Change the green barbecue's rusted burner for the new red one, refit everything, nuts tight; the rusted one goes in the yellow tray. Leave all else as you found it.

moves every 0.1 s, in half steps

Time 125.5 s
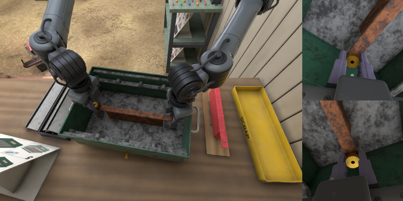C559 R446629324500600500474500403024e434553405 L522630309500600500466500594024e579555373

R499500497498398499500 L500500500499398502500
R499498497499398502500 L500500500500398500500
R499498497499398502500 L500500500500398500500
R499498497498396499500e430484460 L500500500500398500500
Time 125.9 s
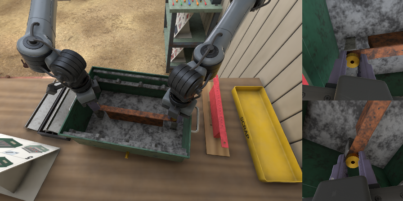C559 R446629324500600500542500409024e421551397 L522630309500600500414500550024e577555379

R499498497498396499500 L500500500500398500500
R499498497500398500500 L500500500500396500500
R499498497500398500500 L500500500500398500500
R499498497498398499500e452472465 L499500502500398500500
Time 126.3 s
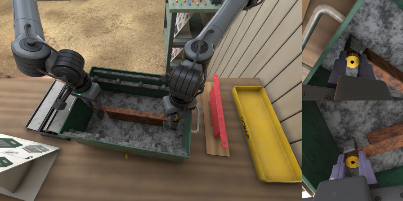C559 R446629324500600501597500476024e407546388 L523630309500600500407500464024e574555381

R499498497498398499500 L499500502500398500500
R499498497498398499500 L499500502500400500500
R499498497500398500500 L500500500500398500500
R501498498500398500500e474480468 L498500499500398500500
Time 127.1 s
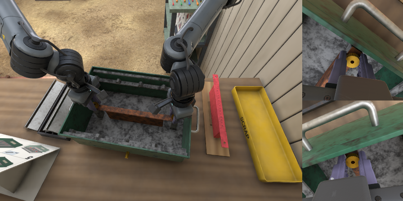C559 R446629324499600500530500595024e394535372 L523629310499600500530500405024e559555383

R501494498500480500500 L500494500
hold
hold
hold
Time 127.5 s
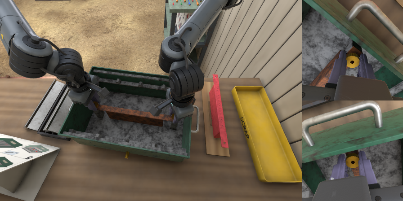C559 R446629324499600500527500596024e393535371 L523629310500600500533500406024e559555382

R500500500500544500500e508510518 L498498499500538500500
R500498500498586499500 L498498499500578500500
R501498498498598499500 L500498500499590502500
R501500498500600500500e524524531 L500498500499590502500
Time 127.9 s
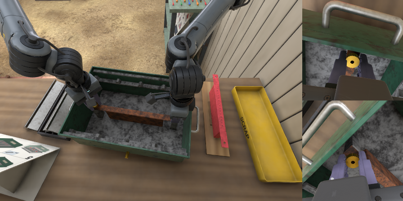C559 R446628323500600500577500563024e396537376 L523629310500600500478500402024e565555382

R500500500500600500500 L500498500500590500500
R499500502500600500500 L500498500500590500500
R499500502500600500500e535526536 L501498498499590502500
R500500500500598500500 L500498500500588500500
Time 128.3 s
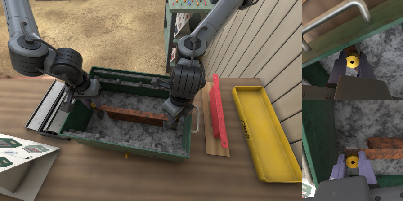C559 R446628323500600500600500491024e402543384 L522628309500600500420500440024e571555382

R502500501500598500500 L502498501500588500500
R500500500500600500500e548524535 L498498499502588501500
R500500500500600500500 L500498500502590501500
R500500500499598502500 L501496498500584500500
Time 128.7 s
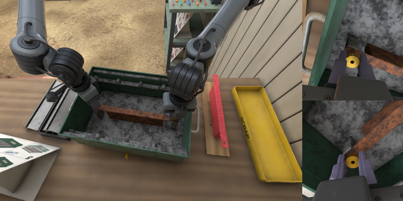C559 R446628324501600500572499431024e412548392 L522628310500600500400500496024e574555381

R501498498501598503500e567522538 L492484493500550500500
R500498500500600500500 L478474485
R500500500500600500500 L452480465
R498498499500598500500 L430500450
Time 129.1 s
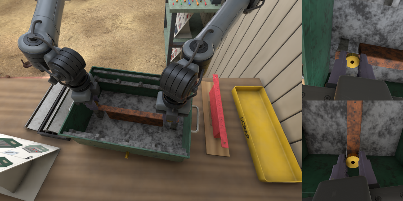C559 R446628324501600500494500400024e427552400 L515624304500600500402500518024e572556376

R499498497500598500500 L434534449
R500498500499598502500 L454566466
R502500501499600502500 L477582486
R500500500500600500500 L493582497
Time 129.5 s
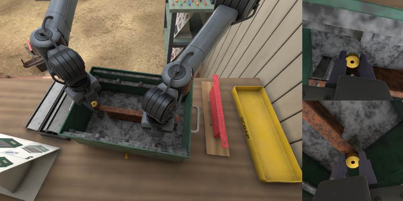C559 R446628323500600500426500433024e437553406 L506639298501600501402501518024e561555364

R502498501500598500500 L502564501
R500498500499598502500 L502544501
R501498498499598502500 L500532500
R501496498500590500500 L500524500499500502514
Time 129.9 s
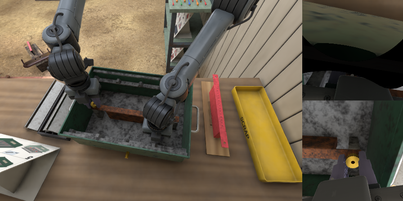C559 R446627323500600500400500503024e443552410 L506648298500600500402500518024e558554361

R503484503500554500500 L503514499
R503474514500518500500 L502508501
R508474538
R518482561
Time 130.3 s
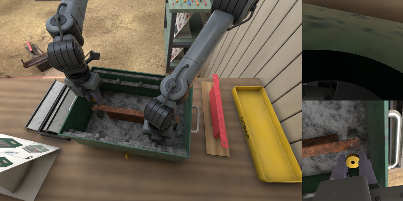C559 R448622329500600500402500519024e446550416 L506650297500600500402500518038e557554360

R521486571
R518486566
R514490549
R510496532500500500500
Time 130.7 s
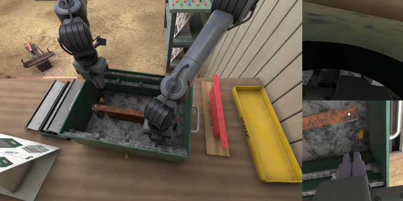C559 R452620342500600500402500518000e442544428 L506650298500600500402500518038e557554360

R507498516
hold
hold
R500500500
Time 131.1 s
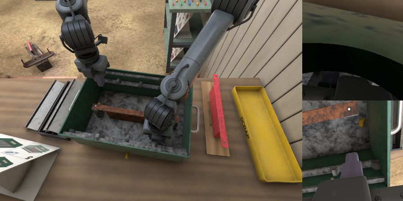C559 R452620343500600500402500519000e441543430 L506650298500600500402500518038e557554360

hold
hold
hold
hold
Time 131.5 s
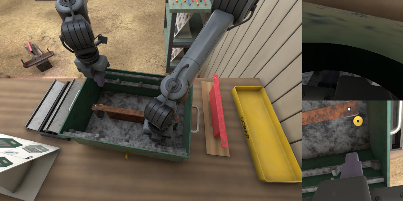C559 R452620343500600500402500518000e441543430 L506650298500600500402500518038e557554360

R498508484500500504540
R497518466501500507540
R493528449503500510540
R494538446504500510540
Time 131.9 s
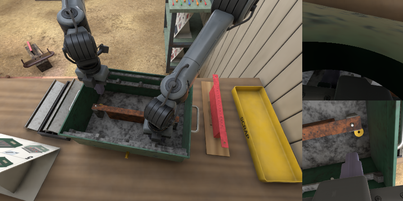C559 R451625335494600502402494518006e435547422 L506650298500600500402500518038e558554360

R492552462503500508540
R494562482501500503540
R494566498500500500538
R496562500
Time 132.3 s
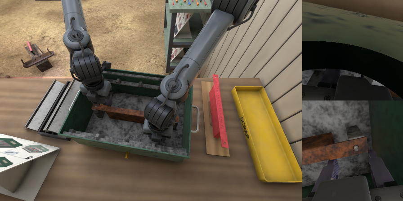C559 R450639331492600503402491518064e431550411 L506650298500600500402500518038e558554360

R496550500
R497536501
R499520502
hold
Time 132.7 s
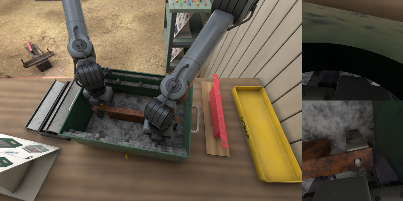C559 R449645332492600503402491518066e431551408 L506650298500600500402500518038e558554360

hold
hold
R498502499500500504500
R497506501
R498508499
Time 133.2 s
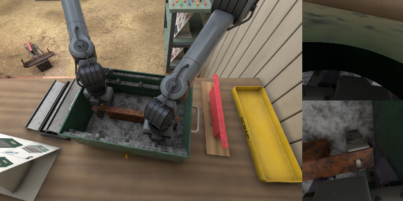C559 R449646332490599503402489518066e430551407 L506650298500600500402500518038e557554360

R499510502499500502500
R500510500
R497510501
R498510499
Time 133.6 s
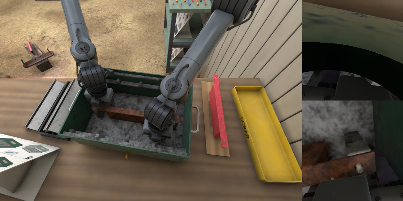C559 R449648332489599503402489518066e429551406 L506650298500600500402500518038e557554360

R500508500
R500504500
hold
hold
R504500500501500498500
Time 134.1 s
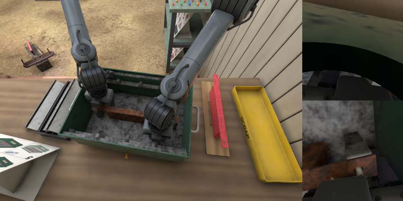C559 R449649332489599503402489518066e429551406 L506650298500600500402500518038e557554360

R511502500500500496500
R513502499499500493500
R514502497497500490460
R516502498497500490460
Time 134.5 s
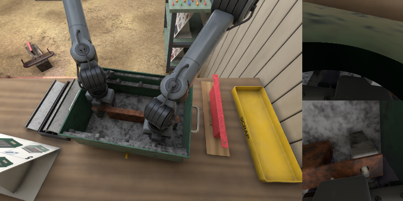C559 R451650331494600502402494518066e432552407 L506650298500600500402500518038e557554360

R513502499499500491460
R506502500500500494500
R503500499499500497460
R500500500500500500460
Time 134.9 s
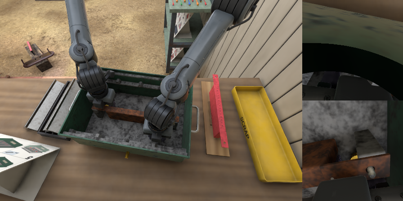C559 R453650331499600501402498518033e435552408 L506650298500600500402500518038e557554360

R500500500500500500467
hold
hold
hold
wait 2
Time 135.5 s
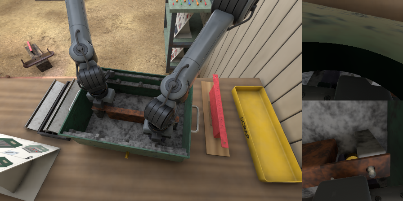C559 R453650331499600501402498518024e435552408 L506650298500600500402500518038e557554360

R500482500
R500464500
R500448500
R500436500498500499500
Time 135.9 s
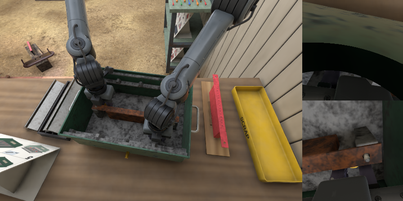C559 R453644331499600501402498518024e436551411 L506650298500600500402500518038e557554360

R500426511499500497500
R498422525
R499430540
R497444550500500500500
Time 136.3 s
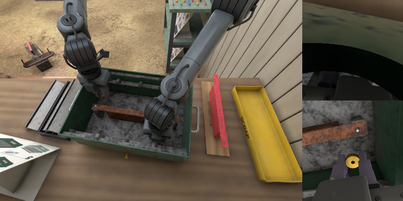C559 R453626336500600500402500519024e439547422 L506650298500600500402500518038e557554360

R497462544
R498476532
R498488514
hold
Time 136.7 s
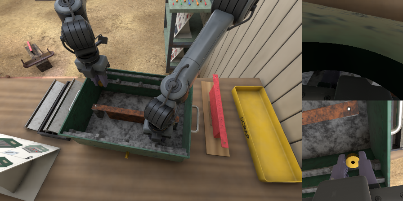C559 R452620343500600500402500519024e440543430 L506650298500600500402500518038e557554360

hold
hold
hold
L500480500
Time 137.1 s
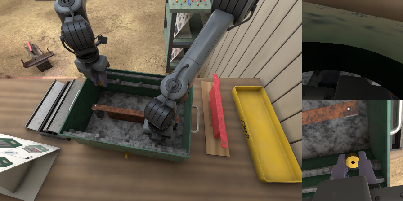C559 R452620343500600500402500519024e440543430 L506650298500600500402500518038e557554360

L500454500
L500430500
L498416499
L494424504500506500500
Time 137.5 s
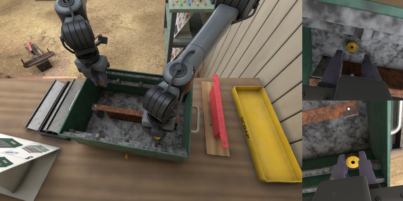C559 R452620343500600500402500519024e440543430 L506633298499600500402499519038e561555365

L490442509500516500512
L487464512501524498500
L487484512501530498500
L487496512500534500500
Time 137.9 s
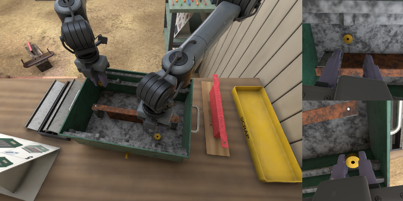C559 R452620343500600500402500519024e440543430 L504627300500600500406500535043e563555366

L485498511500536500500
L484498513500534500500
R500500500 L484498513502534501500
L483500515502534501500
